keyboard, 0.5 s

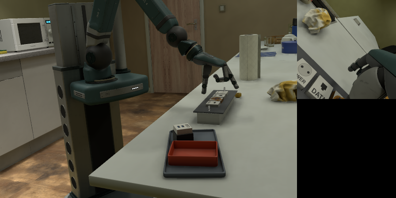R 231 237 1024, 12 98 -16, 90 -18 -40, 69, tips 15 -10 124, 15 104 124, 6 44 74. Base. Camera 318, -2 24 97, 100 8 0

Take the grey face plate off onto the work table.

> d1 z19 thumb -2 -14 -7 index 3 15 -8 middle -2 16 27
